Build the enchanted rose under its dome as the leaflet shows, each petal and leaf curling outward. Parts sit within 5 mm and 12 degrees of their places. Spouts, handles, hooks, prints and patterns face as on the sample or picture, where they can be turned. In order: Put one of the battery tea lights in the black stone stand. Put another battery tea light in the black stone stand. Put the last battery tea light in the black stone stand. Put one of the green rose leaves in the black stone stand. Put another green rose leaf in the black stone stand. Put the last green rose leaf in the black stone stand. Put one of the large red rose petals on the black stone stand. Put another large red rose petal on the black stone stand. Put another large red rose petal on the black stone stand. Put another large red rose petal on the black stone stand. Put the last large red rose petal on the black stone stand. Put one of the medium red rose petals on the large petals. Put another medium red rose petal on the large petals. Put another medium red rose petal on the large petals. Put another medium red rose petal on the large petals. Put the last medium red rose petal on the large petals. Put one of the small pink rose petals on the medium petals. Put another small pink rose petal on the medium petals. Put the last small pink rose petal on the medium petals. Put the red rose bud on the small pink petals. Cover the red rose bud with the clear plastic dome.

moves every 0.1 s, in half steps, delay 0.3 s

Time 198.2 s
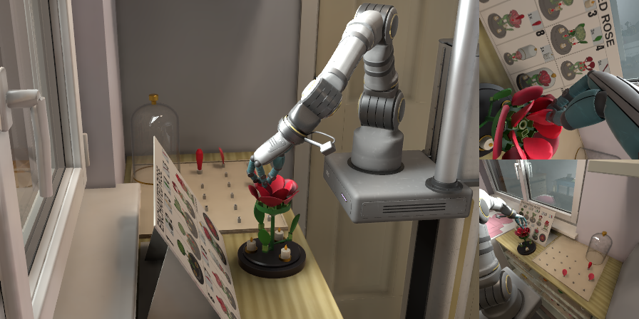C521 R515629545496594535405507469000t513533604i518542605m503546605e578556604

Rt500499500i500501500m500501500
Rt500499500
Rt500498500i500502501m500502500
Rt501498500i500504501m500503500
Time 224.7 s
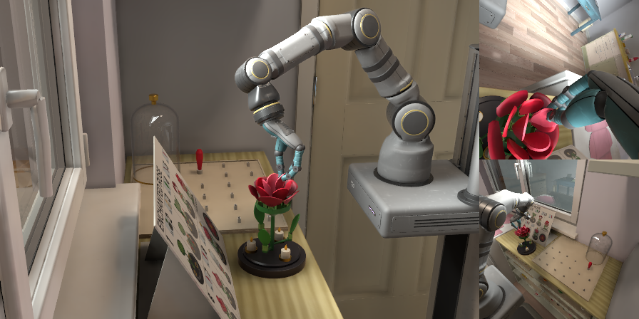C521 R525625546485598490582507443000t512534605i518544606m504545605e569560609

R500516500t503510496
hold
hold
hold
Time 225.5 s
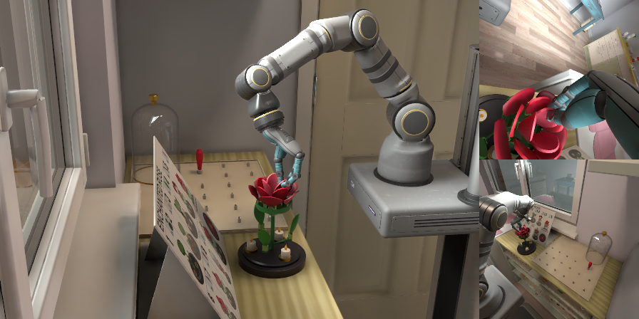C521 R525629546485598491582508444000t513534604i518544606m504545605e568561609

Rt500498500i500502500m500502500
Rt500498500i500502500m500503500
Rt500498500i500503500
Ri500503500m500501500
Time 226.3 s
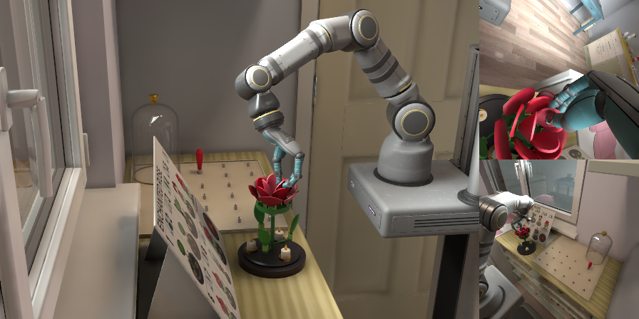C521 R525629546485598491582508444006t512531605i518548606m503549605e568561609

R511428509t501499500
R511428509
R510442506t500499500m500500501
R505464503
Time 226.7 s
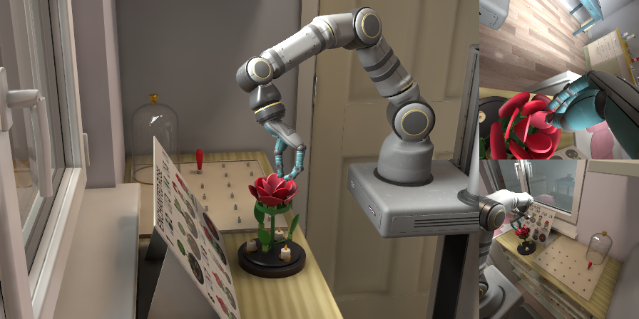C521 R526622547485598491582508444006t512530605i518549606m503549605e571559609

hold
hold
hold
hold
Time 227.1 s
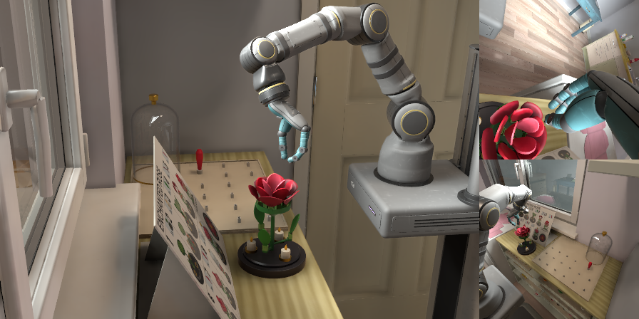C521 R527615547485598491582508444007t513529605i518549606m503549606e574557610

hold
hold
hold
R500500504
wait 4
R500498500
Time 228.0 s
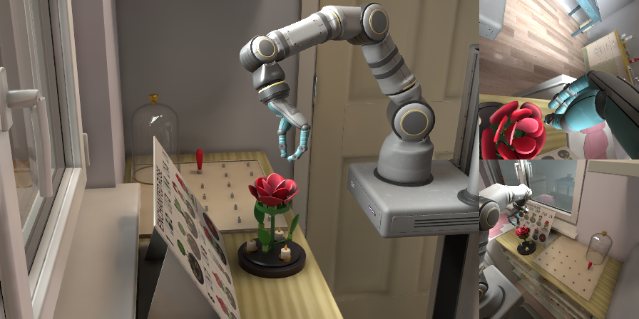C521 R527614548485598491582508444007t513529605i518549606m503549606e574557610

R501498498 B501499500
R503498495 B502497500
R507500492 B503495500
R510500487 B504493500
R515500483 B505492500
R517500480 B506490500
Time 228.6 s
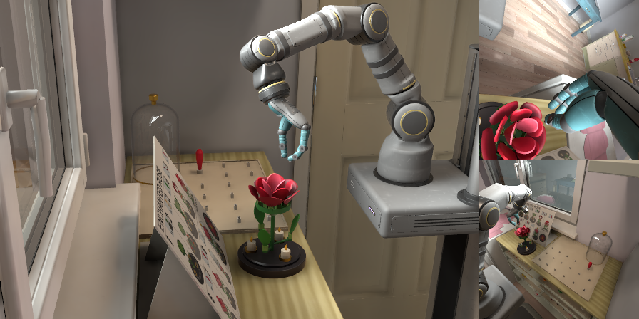C521 R527614548485598491582508444007t513529605i518549606m503549606e574557610

R518500478 B507489500
R520498474 B507488500
R522498474 B508487500
R525498468 B508486500
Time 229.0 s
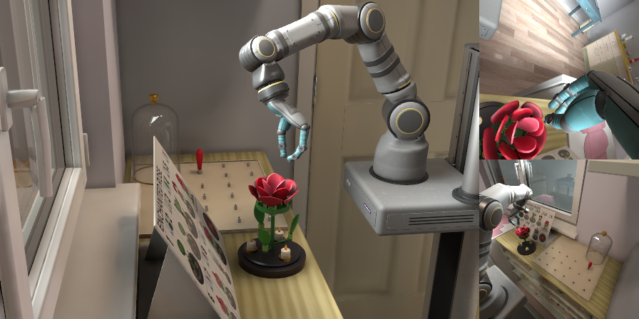C521 R527614548485598491582508444007t513529605i518549606m503549606e571556613

R525500468 B509486500
R525500468 B509486500
R526498467 B509485500
R525498468 B508485500
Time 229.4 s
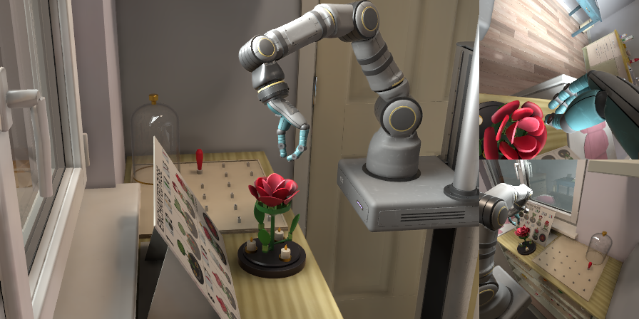C521 R527614548485598491582508444007t513529605i518549606m503549606e569556616

R525498468 B508486500
R525500468 B508486500
R523500469 B508487500
R522498474 B508488500
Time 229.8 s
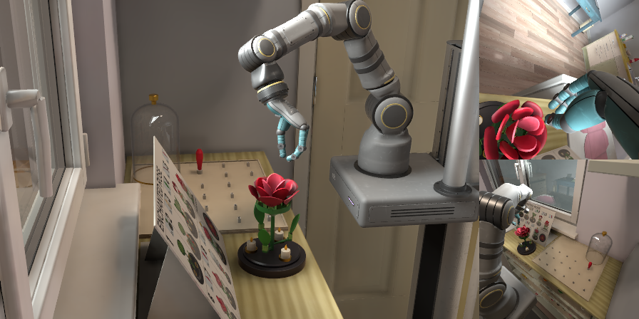C521 R527614548485598491582508444007t513529605i518549606m503549606e565556620

R521498475 B507489500
R519500476 B506490500
R516500481 B505491500
R512498484 B504493500
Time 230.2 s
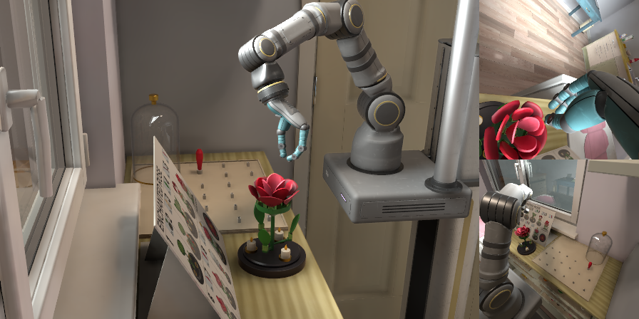C521 R527614548485598491582508444007t513529605i518549606m503549606e561556623

R510498487 B503495500
R508498491 B502497500
hold
hold
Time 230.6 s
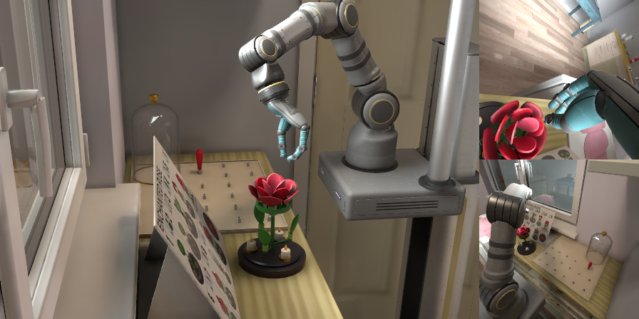C521 R527614548485598491582508444007t513529605i518549606m503549606e559556625

hold
R490502513500510500500t500498500i499503500m500503500
R479506527501522498500t500492500i499508500m500508500
R462512550501542498500t500490500i500510500m500510500
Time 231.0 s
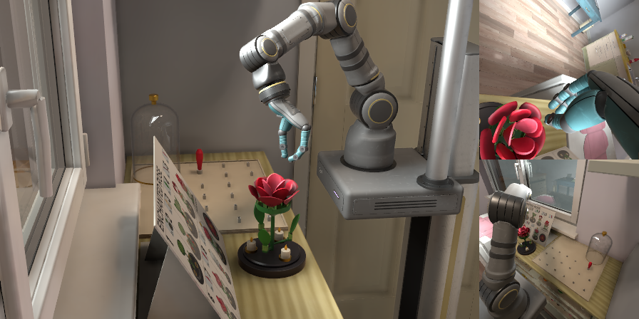C521 R528614547485598491582508444007t513529605i518549606m503549606e559556625

R449518568502558497500
R435522585500572496500
R426524596500580496500
R423526601500586496500
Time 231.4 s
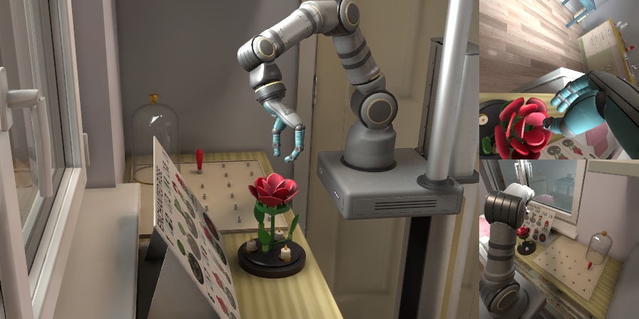C521 R523616553484599495571507430025t512521605i518558606m503558606e562554628

R422526603500588496500
R424526602499588497500
R426526603499588497500
R431528603499588497500
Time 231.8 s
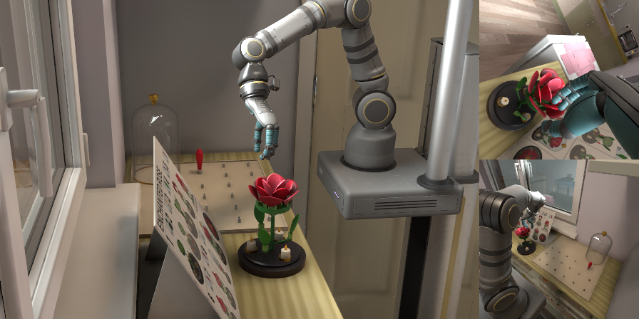C521 R512620567486599501538506408028t512519605i518560606m503560606e568551632

R432528604498588496500
R437528604498588496500
R440526606497588498500
R445526607497588498500
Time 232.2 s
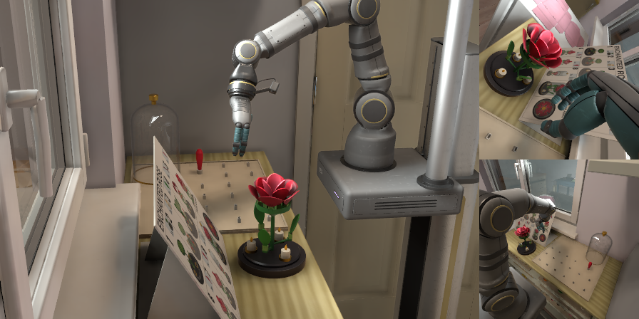C521 R501624583490599506489505401028t512519605i518560606m503560606e573550634

R448526606497588498500
R449526607497588498500
R452528606496588500500
R456528607497588501500
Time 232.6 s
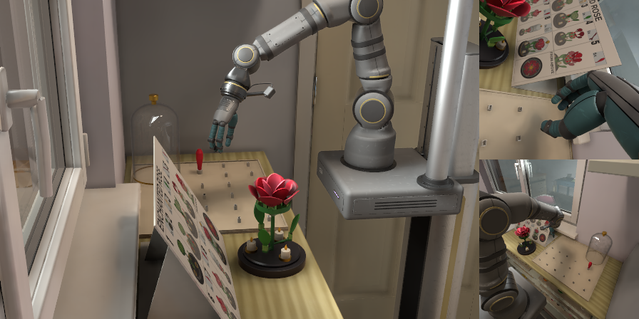C521 R490629602496600508438504422028t512519605i518560606m503560606e576549635

R461528607497586501500
R465526607497586501500
R467526608496588502500
R472528608496588502500
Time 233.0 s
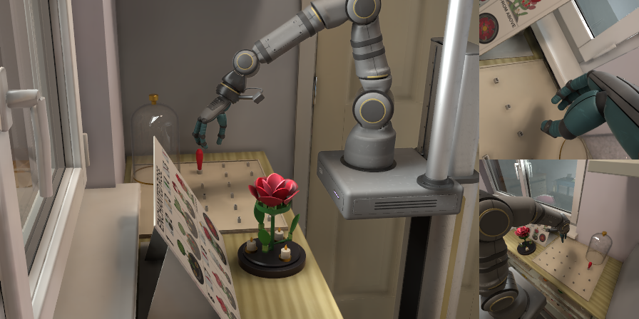C521 R483634620501600507408503461028t512519605i518560606m503560606e574549636

R473528609496588502500
R478528610496588502500
R479526611498588503500
R481526612500590504500
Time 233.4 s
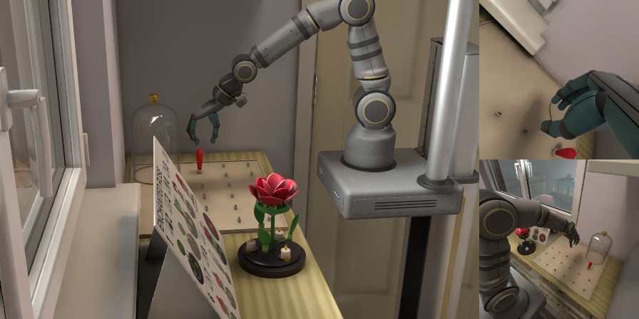C521 R479638635502600504400502503028t512519605i518560606m503560606e572550636

R482526610500588504500
R484532604501582503500
R486538591501572503500
R489546563501550503500
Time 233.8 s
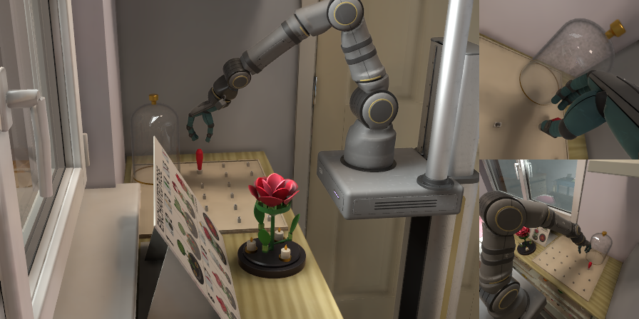C521 R475643654502600500416501555028t512519605i518560606m503560606e563553633

R493546535
R499536513502512501500
hold
hold
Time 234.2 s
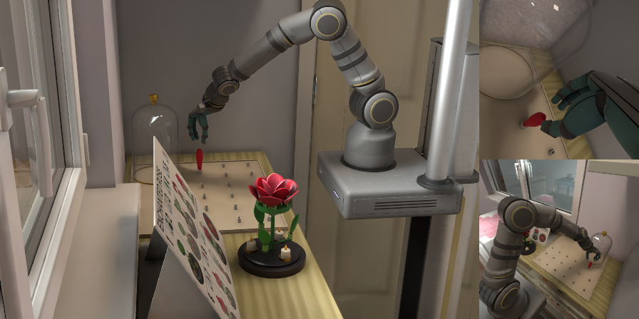C521 R473649666500600499437501578028t512519605i518560606m503560606e555557631

hold
hold
R498514499500498500500
R498528499
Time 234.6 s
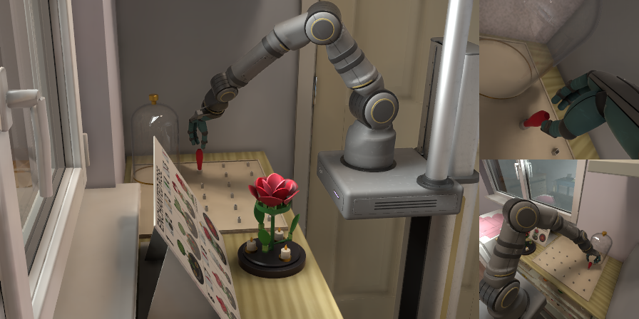C521 R473652667500600500440500580028t512519605i518560606m503560606e552560629

R498538499
R498538499
R500528500
hold
hold
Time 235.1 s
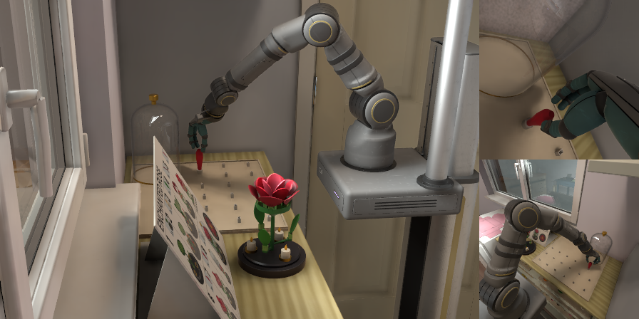C521 R473656667500600500439500580028t512519605i518560606m503560606e550561628

Rt500504500i500496500m500496500
Rt500506500i500494500m500494500
Rt500506500i500493500m500494500
Rt500505500i500493500m500494500
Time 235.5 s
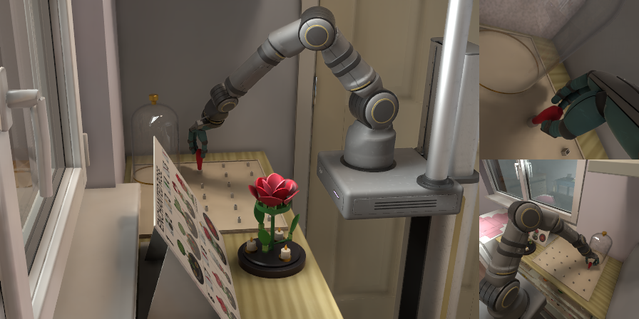C521 R473659666500600500439500579028t512519605i518560606m503560606e548563627

Rt500505500i500493500m500494500
Rt500501499i500497499m500499499
Rt501508498i499495498m500498499
Rt501515495i499492496m500497497
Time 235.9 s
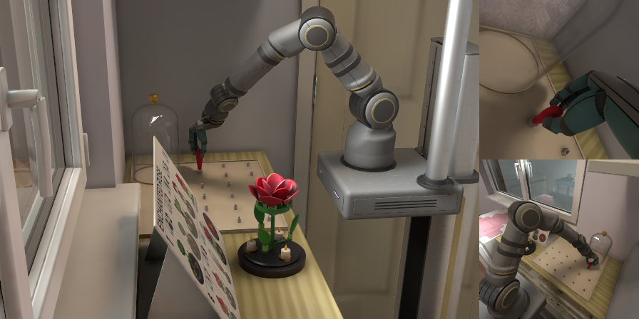C521 R473659666500600500439500579016t513524605i518552606m503553606e549563627

Rt502518494i499490496m500495498
R500494500
R500484500i499489496m501494498
R499472502
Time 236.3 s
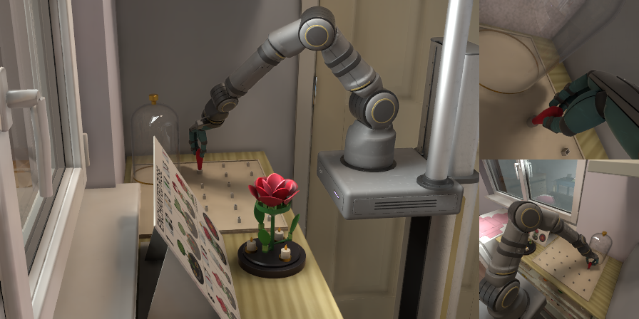C521 R473659666500600500439500579014t513525605i518551605m503552605e549563627

R499462502
R499460502
R500466500
R500478500
